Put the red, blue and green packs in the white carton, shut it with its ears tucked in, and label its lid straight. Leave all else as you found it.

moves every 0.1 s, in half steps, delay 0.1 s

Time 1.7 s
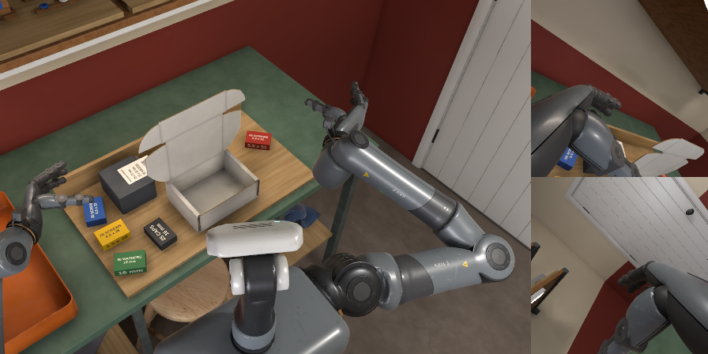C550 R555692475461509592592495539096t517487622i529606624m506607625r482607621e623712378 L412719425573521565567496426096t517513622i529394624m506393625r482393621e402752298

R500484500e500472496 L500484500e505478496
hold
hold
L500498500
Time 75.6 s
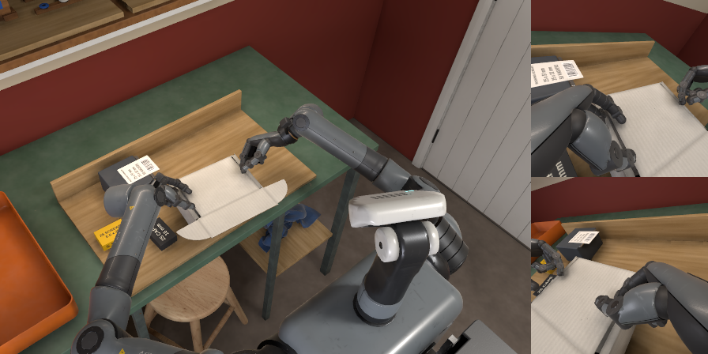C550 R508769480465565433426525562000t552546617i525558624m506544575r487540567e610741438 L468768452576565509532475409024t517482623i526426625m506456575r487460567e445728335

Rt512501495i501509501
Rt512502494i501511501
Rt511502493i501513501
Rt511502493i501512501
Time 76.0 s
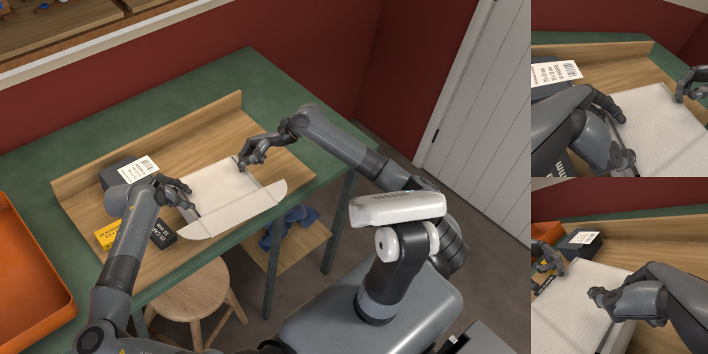C550 R508768480465565433426525562000t567548610i525568624m506544575r487540567e610741438 L468768452576565509532475409024t517482623i526426625m506456575r487460567e445728335

R501502498t511503493i501508502 Lt500499500i500502500
R509502484499504497500t510502493i500500501 L510500487498498503500t500496500i500505500
R517502466501508494500i499492501 L523500472495494504500
R523500453502510492500 L532500461494490506500t500496500i500505500
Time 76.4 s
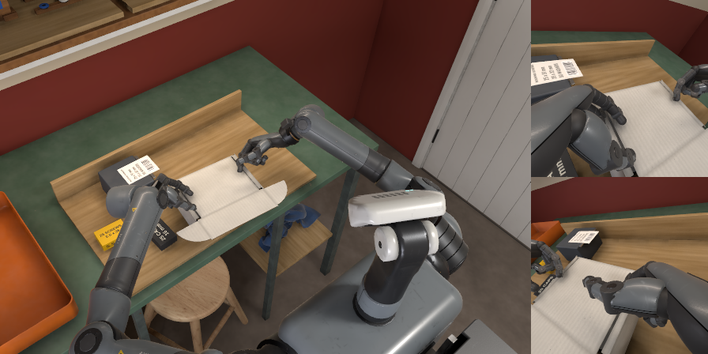C550 R510768477464566434428526565000t579551602i526572626m506544575r487540567e615742436 L471768450575566509534474410020t517479623i526429625m506456575r487460567e443728331

R527498449505512491500i499489499 L535498456495488509500t500496500i500505500
R530496448508514491500i499487496 L533494455496488511500
R531496451511514490500i500496498 L532496454495488513500t500496500
R536496458514514492500t498502500i500503500 L524496451497486517500t499500500i500502500
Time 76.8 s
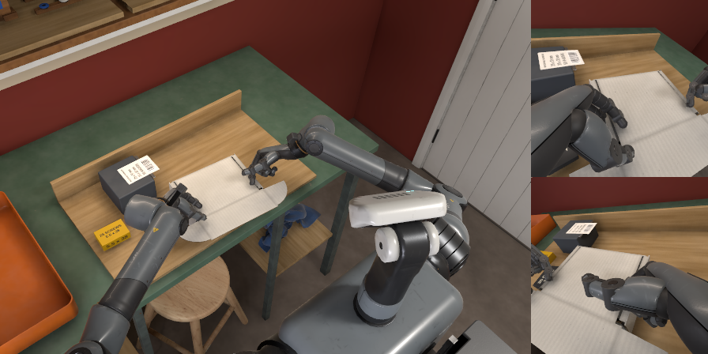C550 R516768467462573442438526574000t580551601i524557623m506544575r487540567e628741430 L478767440567573513545474415013t517475623i525434625m506456575r487460567e440727322

R541494469518512497500t498503499i501507501 L513498450502486520500t500493499i499508498m500500498r500500499e490492453
R546496481523508500500i500505501 L499498451508490521500t500498500i500501500m500500499r500499500
R549500496529506503500 L483500453512494523500t501494499i500505499r500500499
R543502509527502504500 L475500464516498523500t500501501i501496501m500500501r500500501
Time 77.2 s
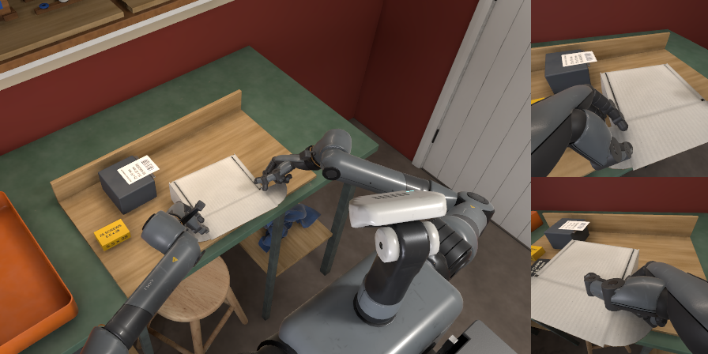C550 R526768463459582460444512582000t578554600i525565625m506544575r487540567e641738422 L477767429553582523556487418008t517471623i525438624m506456574r487459566e439726310

R532502516526498506500t500499500i500501500 L473502475515502522500
R518502513518498506500 L480504486510502515500
hold
R501502503
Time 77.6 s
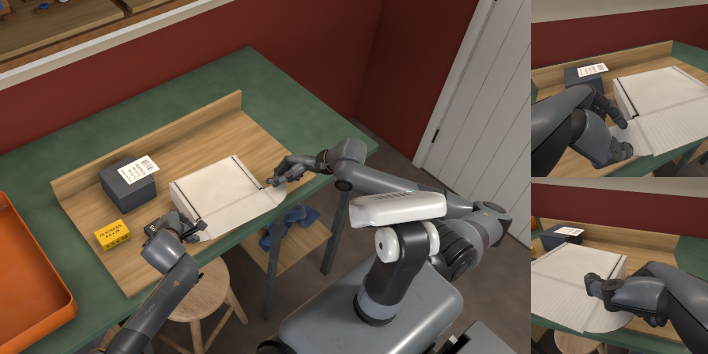C550 R531768466456585471443499582000t578553600i525565625m506544575r487540567e646738417 L473767426543585530556500417010t517472624i525435625m506456575r487460567e439727303

hold
hold
R505506496t501500501 L498508496
R510516494500502500500 L496520491500502500500
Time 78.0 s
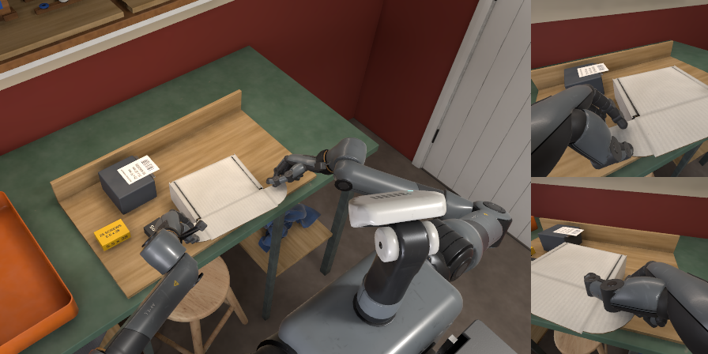C550 R531769466456585470443500582000t579553600i525565625m506544575r487540567e646738417 L473768426544585529556500417010t517472624i525435625m506456575r487460567e439727303

R509522496 L496526491
R505526499t501499500 L499528495
R502528501 L500528500
R498530499i500499500 L502530501
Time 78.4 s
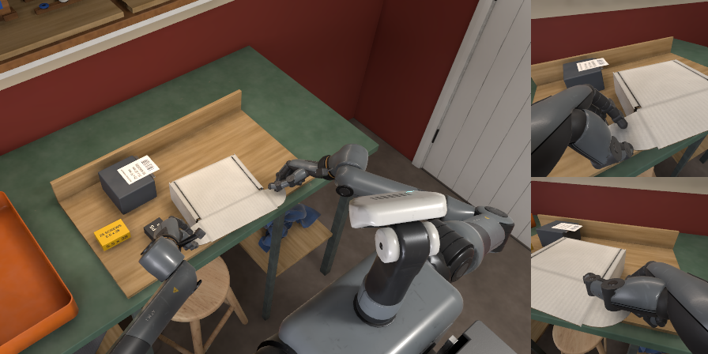C550 R533774466456585471444499583000t580552601i525566625m506544575r487540567e647740414 L472774424544585529555500416010t517472624i525435625m506456575r487460567e441729302

R495530497 L504530505
R491528495 L510528506
R487524490i500500501 L514526508
R484520488i500501501 L516522512
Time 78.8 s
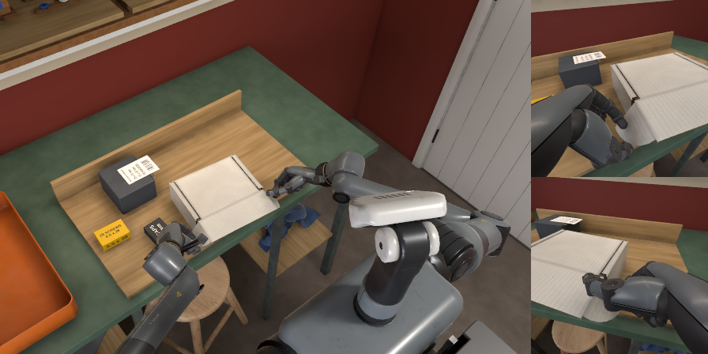C550 R531780465456585471444499583000t580552601i525564625m506544575r487540567e645743413 L474780426544585529555500417010t517472624i525435625m506456575r487460567e442734303

R484516488i500502501 L516516512
R484512491i500503500 L516512509i500499500
R490512494 L510508506
R496514495i500503499
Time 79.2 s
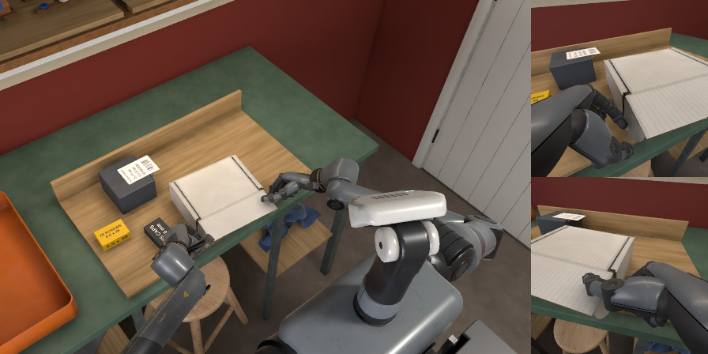C550 R528783463456585471444500583000t580551601i525566625m506544575r487540567e643746413 L477783428544585529555500417010t517472624i525435625m506456575r487460567e444737306

R498514499 L502500501
R500512500t499499500i500500498
R500510500t500493502i500497499
R498508499t500488503i500495500 L501500503
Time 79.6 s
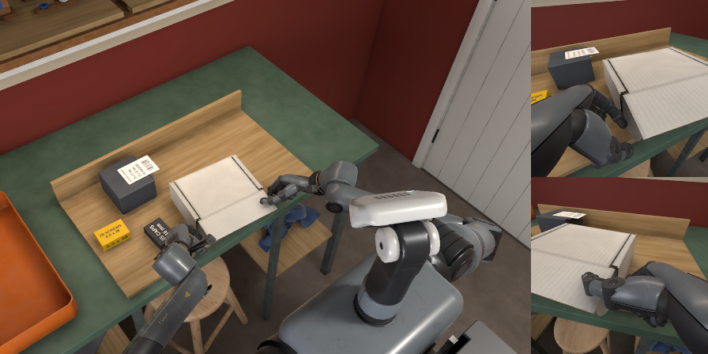C550 R528785463455584471444499583000t581550600i525567623m506544575r487540567e643747412 L477783428544585529555500417011t517473624i525434625m506456575r487460567e444738306

R499506497t498487504i499493501
R499504495t496490504i499492500e501496503 L502498501
Rt494499503i500495500 L503498502
R499504497
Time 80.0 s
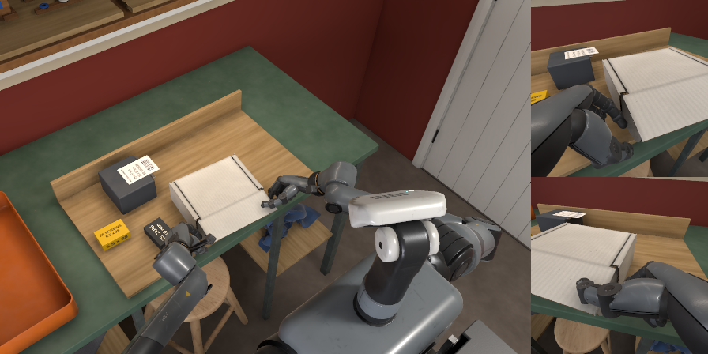C550 R527785462455584471444499583000t580540602i525559624m506544575r487540567e642746413 L477783428544585529555500417011t517473624i525434625m506456575r487460567e444738306

R499506497 L503500502i500501500
R498506499
Rt502503497i501507500
R500506500t505504495i501508500 L502500501
R502506501t506505494i501508500
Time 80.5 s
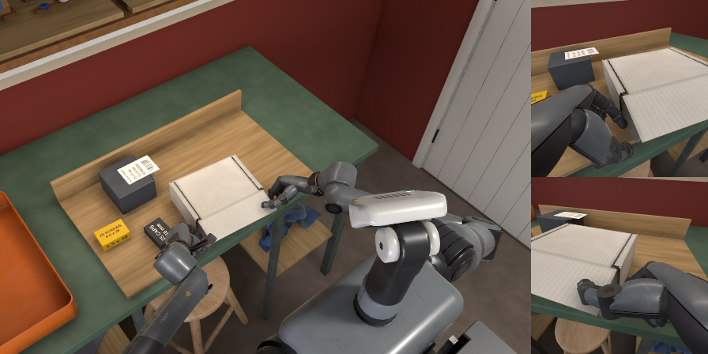C550 R527785462455584470444499583000t581542601i525561624m506544575r487540567e642746413 L477783428544585529555500417011t517473624i525435625m506456575r487460567e444738306

R503502502t505504494i501510500 L500500500
R503500502t501502498i501509501 L497502498i500499501
Rt496500503i501506502
R502498501t495498504i500497501 L497500498
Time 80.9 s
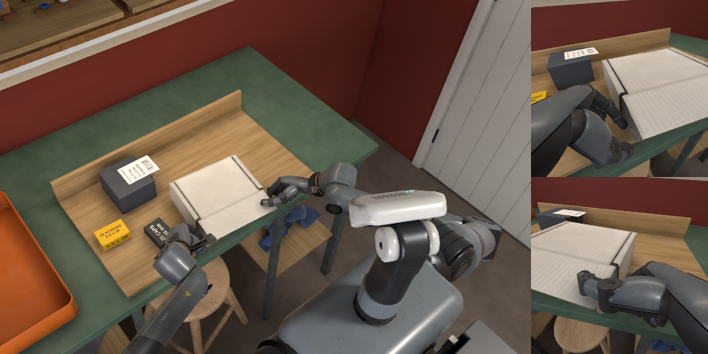C550 R528786462456585471444500583000t586546595i526572624m506544575r487540567e643746413 L477783428544585529555500417010t517473624i525435625m506456575r487460567e444738306

R503500502t492498506i499492501 L497500498
Rt491498506i499491500
Rt490498506i499490499
Rt491499505i499489497 L500500500i500500499
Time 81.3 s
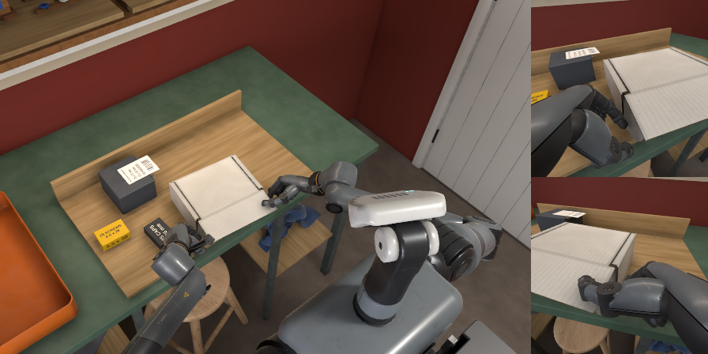C550 R528785463455585471444499583000t580543600i525565626m506544575r487540567e643746413 L477783428544585529555500417011t517473624i525435626m506456575r487460567e444737306

Rt494500503i500493497 L500500500
R503508502t497502501i500501499
Rt502504497i501507501
R500506507506500497500t505505495i501507502 L498496496t500493499i500504500e493488496
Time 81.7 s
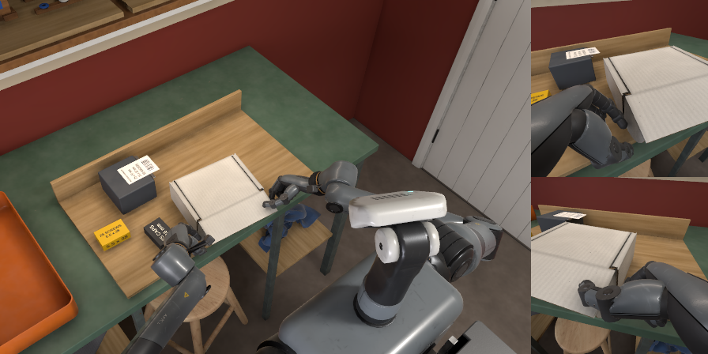C550 R528784462455584470444499583000t578541602i525559623m506544575r487540567e643746413 L477783427544585529555500417011t517473624i525435625m506456575r487460567e444737305

R497504512519502495500t505504494i500505501 L491490488
R493500517528502496500t504504494i501506501 L488482484501498498500t500494500i500504500
R492498514533502496500t500502498i500507501 L488476484502494497500t500496500i500505500
R493500512533502496500t496500502i501506501 L495470488505490496500t500497500
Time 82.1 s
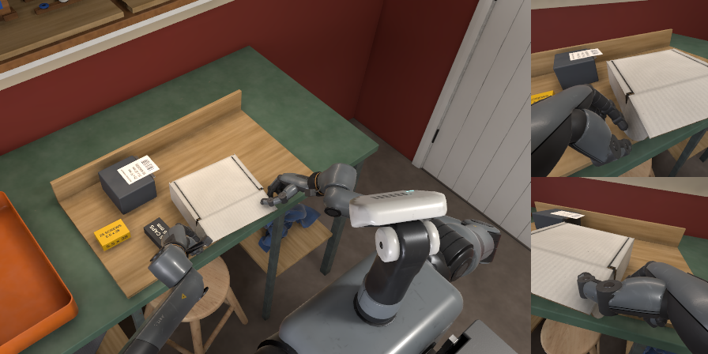C550 R527785466457589484445488582000t586545594i525566625m506544575r487540567e641750410 L475780425544584530556500417002t517466624i525439625m506456575r487460567e442734302

R496504511531504495500t491499506i500503501 L504466493507484495500t500496500i500505500
R496508511531506495500i500498500 L513466501507480495500t500496500i500505500
R496512511531508495500i499494499 L519474507508480493500t500496500i500505500
R501506510525506494500i499490498 L523484511508480493500t500496500i500505500
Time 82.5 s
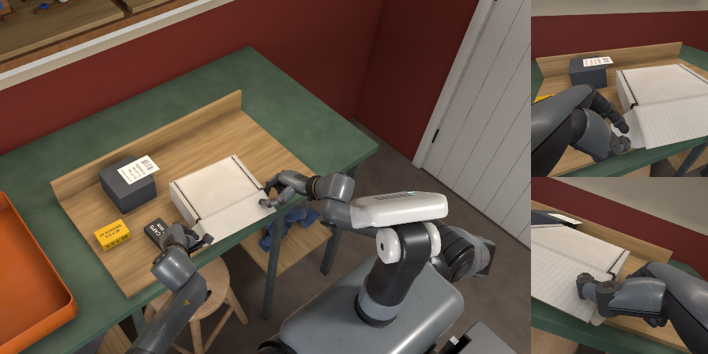C550 R526783468458590506447470579000t584542595i526570626m506544575r487540567e639756403 L477772424543581540566502425000t517462624i524445625m506456575r487460567e445738300

R506490506i499487497 L528488516508480493500t500496499i500505499r500500499
R503468515500504488500i499485496 L530494520508480493500t502484494i499517493m500500498r500500497
R493446533489504482500i499488496 L536496521508480493500t504470486i498529483m500500497e532544525
R470436547484502479500t497501501i500500499 L541500521508480493500t503477490i498523488m500500497r500500497e534544529
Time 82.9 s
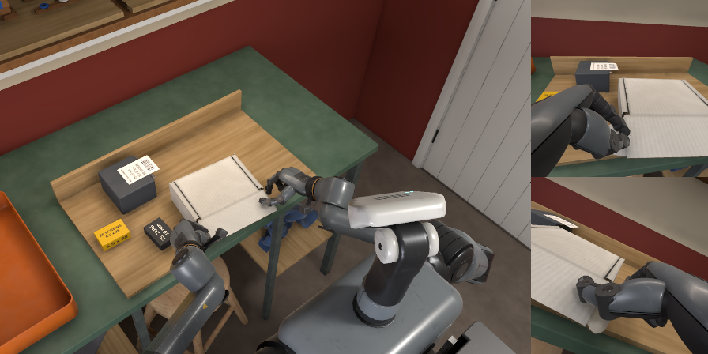C550 R527778471463592512447469579000t578543599i524556622m506544575r487540567e637754410 L483769427540576552577503437000t516458623i524449625m506456574r487460565e451748303

R445440551483500481500i501508502 L541502521508480493500t503486494i499514493m500500497r500500497
R424452543485502482500i501510503 L543504521508480493500t503497498i499505498m500500497r500500497
R411460534487502483500i501507502 L547504523508480493500t504504501i500497501m500500497r500500497
R405470523487500486500i500504501 L551506523508480493500m500500497r500500497
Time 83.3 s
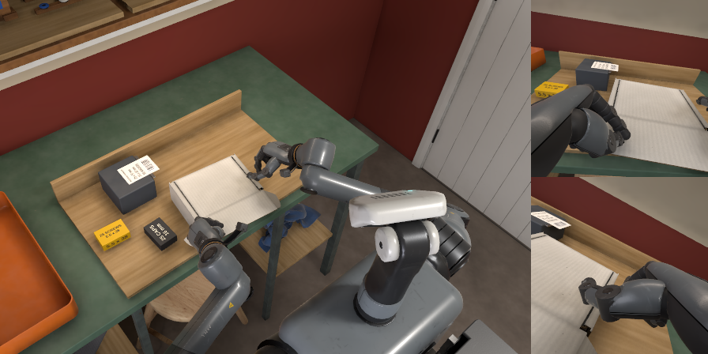C550 R514766480476597500445487582000t577544599i525563624m506544575r487540567e618747431 L492769433534570563586503450000t512455621i524453623m506456570r487460562e461759311

R402478517488500488500 L551510523510480494500i500498501m500500497r500499498e551534539
R401484514492502490500 L548512521509482496500t503501500m500500499e546528536
R400492513494502494500 L537516519507482495500t502501500r500499501e546524529
R405504516 L525520517506484494500i500499500m500500501e539518520
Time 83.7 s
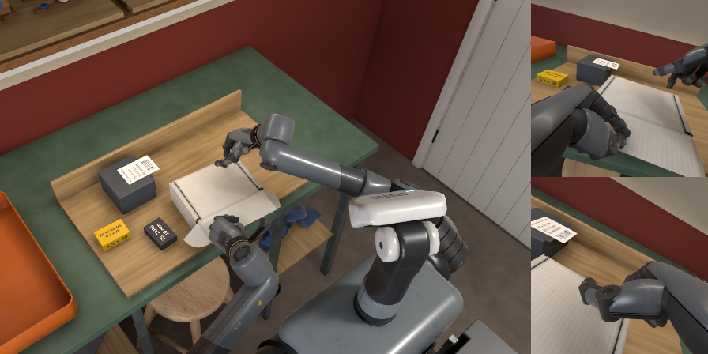C550 R492762484485599491444499583000t577543599i525565624m506544575r487540567e592742439 L502771438527564572593502463000t513456621i524451624m506456567r487459559e472766319

R415514527 L515520511505488496500m500500501e526512511
R441530526 L506518506504492498500m500500501
R475546511 Lt502502500
R498552499
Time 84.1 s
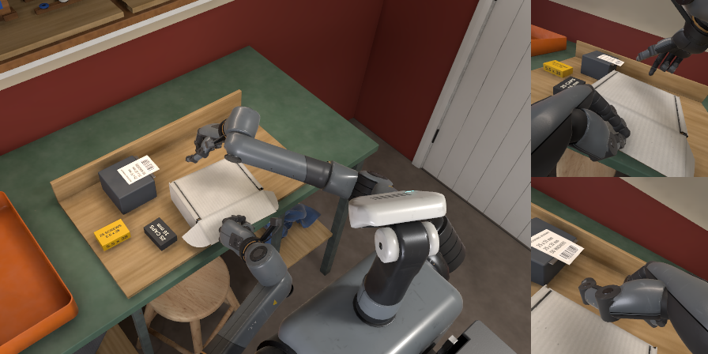C550 R476767488486599490444501583000t577543599i525565624m506544575r487540567e580740439 L505774440523560576596500471000t513456621i524450624m506456568r487458560e476768320

R505548496 Lt501502500i500499500
R504532498 Li500498501
R503516499
Lt502496499i500505498m500500501r500501501
